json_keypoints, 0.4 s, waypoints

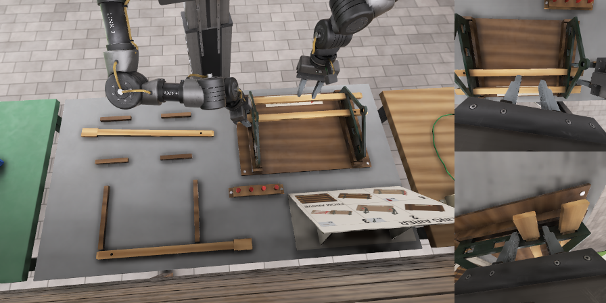R 398 48 72, 6 42 -90, -99 16 0, 48. L 432 226 224, 19 -8 -98, -37 -93 0, 36. Base. Camera 828 -149 920, -35 10 -93, 23 97 2
{"right": {"points": [390.0, -2.6, 180.9, 431.5, 42.5, 72.2, 364.1, 53.2, 72.3]}, "left": {"points": [409.0, 235.9, 341.7, 421.4, 200.4, 224.3, 442.4, 252.3, 224.2]}, "base": [0.0, 0.0, 0.000]}

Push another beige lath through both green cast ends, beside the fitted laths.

{"right": {"points": [385.9, -26.5, 210.4, 427.4, 18.7, 101.8, 359.9, 29.3, 101.9]}, "left": {"points": [409.0, 235.5, 341.8, 421.4, 200.0, 224.4, 442.3, 251.9, 224.3]}, "base": [0.1, 0.0, 0.000]}
